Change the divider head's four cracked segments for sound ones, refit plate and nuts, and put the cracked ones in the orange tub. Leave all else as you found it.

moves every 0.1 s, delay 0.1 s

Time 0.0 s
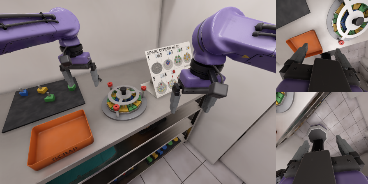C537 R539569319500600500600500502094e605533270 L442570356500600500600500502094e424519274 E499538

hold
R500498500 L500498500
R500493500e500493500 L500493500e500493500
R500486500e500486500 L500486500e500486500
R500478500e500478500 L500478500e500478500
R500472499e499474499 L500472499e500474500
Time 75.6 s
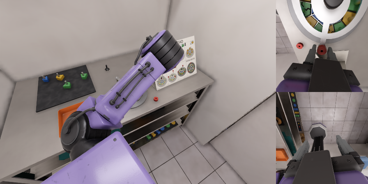C548 R591566253500600500561500421094e591530171 L512638400500600500478500598040e515543326 E552548

L500500500500555500500e495495502
L500500499500566500500
L500500499500570500500
L500500500500571500500e490492505
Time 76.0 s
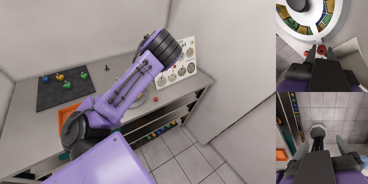C548 R591566253500600500561500421094e591530171 L512638399500600500537500593040e513541327 E552548

L500500500500571500500
L500500500500571500500
L500499500500571500500e487492506
L500499500500571500500
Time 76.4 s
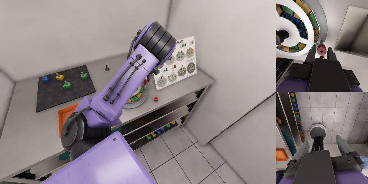C548 R591566253500600500561500421094e591530171 L512638399500600500597500526040e508538329 E552548

L500499500500571501500
L500500500500571501500
L500500500500571500500e483492508
L500500500500570500500
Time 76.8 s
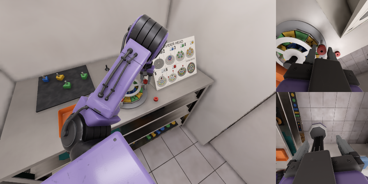C548 R591566253500600500561500421094e591530171 L512638400500600500584500446040e503535332 E552548

L500500500500571500500
L500500500500571500500
L500500500500571500500
L500499500500570500500
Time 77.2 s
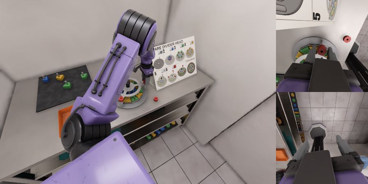C548 R591566253500600500561500421094e591530171 L512638400500600500518500402040e495533335 E552548

L500499500500570500500e477496509
L500500500500571500500
L500500499500571500500
L500500499500571500500
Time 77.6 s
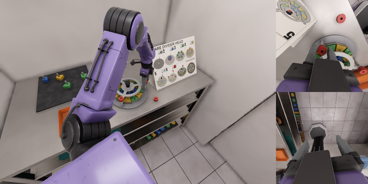C548 R591566253500600500561500421094e591530171 L512638400500600500440500420040e487532339 E552548

L500499500500558500500
L500500500500536500500
hold
L500500500
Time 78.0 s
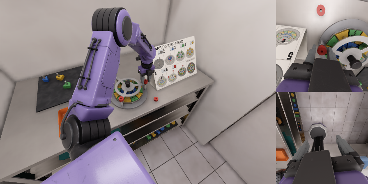C548 R591566253500600500561500421094e592530171 L512638399500600500408500461040e481532341 E552548

hold
hold
L500500500500500499461
hold
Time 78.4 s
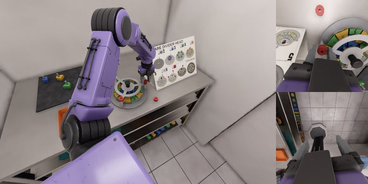C548 R591566253500600500561500421094e591530171 L512638400500600500408500461034e481532341 E552548

hold
hold
L500500500500488500500
L500500500500466500500e517498492
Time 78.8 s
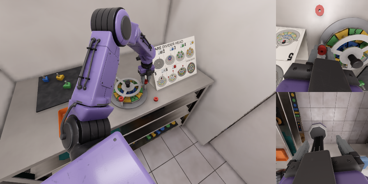C548 R591566253500600500561500421094e591530171 L512638399500600500409500459030e481532341 E552548

L500500500500445500500
L500500500500433500500
L500500500500430500500
L500500500500430500500
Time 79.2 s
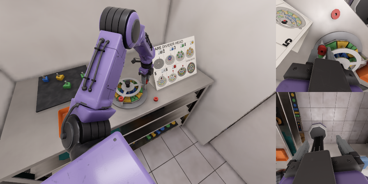C548 R591566253500600500561500421094e591530171 L512638400501600500456500410030e489531337 E552548

L500500500500430500500
L500500500500429501500e527505488
L500500500500429501500
L500500500500429500500
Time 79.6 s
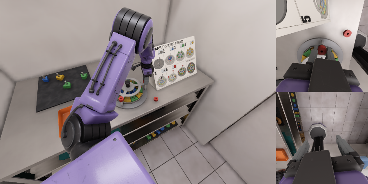C548 R591566253500600500561500421094e591530171 L512638399500600500536500407030e497533334 E552548

L500500500500429500500e523509490
L500500500500429500500
L500500500500429500500
L500500500500430500500
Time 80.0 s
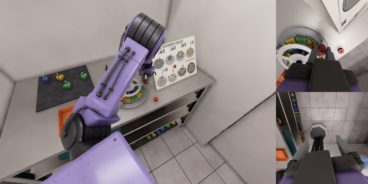C548 R591566253500600500561500421094e591530171 L512638399500600500593500463030e504535330 E552548

L500500500500430500500e517510493
L500500500500429500500
L500500500500429500500
L500500500500429500500e514510494
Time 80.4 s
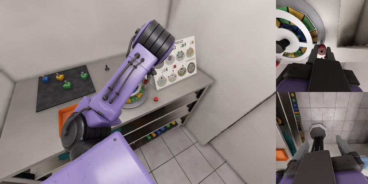C548 R591566253500600500561500421094e591530171 L512638400500600500590500543030e510538328 E552548

L500499500500429500500
L500499500500429500500
L500499500500429499500e510509496
L500499500500429499500
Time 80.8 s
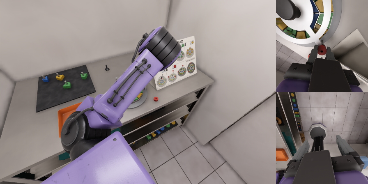C548 R591566253500600500561500421094e591530171 L512638399500600500530500595030e513541326 E552548

L501499500500441500500
L501500500500463500500
hold
hold
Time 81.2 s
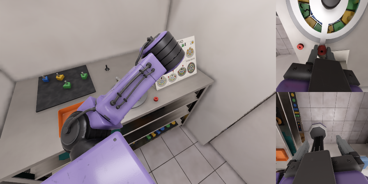C548 R591566253500600500561500421094e591530171 L512638399500600500478500598030e515543326 E552548

hold
hold
L500500500500500500510
hold
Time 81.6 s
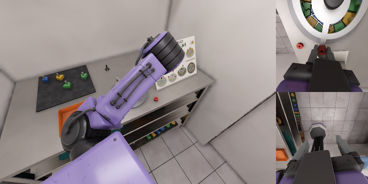C548 R591566253500600500561500421094e591530171 L512638400500600500477500597040e515543326 E552548

hold
hold
L500499500500512500500
L500499500500533500500e497497501
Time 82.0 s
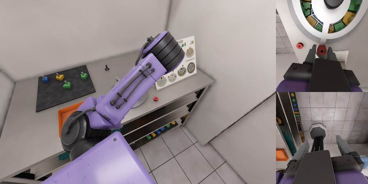C548 R591566253500600500561500421094e591530171 L512638399499600500480500598040e515543326 E552548

L500500500500552500500
L500500500500563500500
L500500500500566500500e492492504
L500500500500568500500
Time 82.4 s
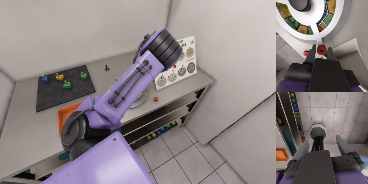C548 R591566253500600500561500421094e591530171 L512638400500600500543500590040e513541327 E552548

L499500500500568500500
L500500499500568500500e490493505
L500499500500567500500
L500500500500567500500
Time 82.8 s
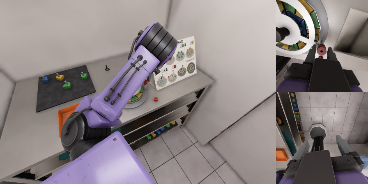C548 R591566253500600500561500421094e591530171 L512638399500600500594500533040e509538328 E552548

L500500500500567500500
L500500500500568500500e485492507
L500500500500568500500
L500499499500568500500
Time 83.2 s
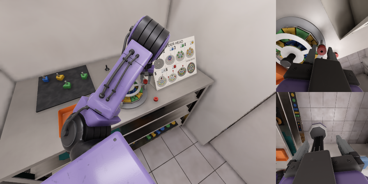C548 R591566253500600500561500421094e591530171 L512638400500600500590500456040e504535331 E552548

L500500500500567500500
L500499499500567500500e482493507
L500500500500555500500
L500499500500535500500
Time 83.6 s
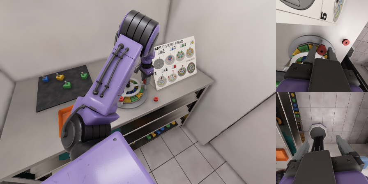C548 R591566253500600500561500421094e591530171 L512638399500600500535500406040e498533333 E552548

L500500500
hold
hold
hold
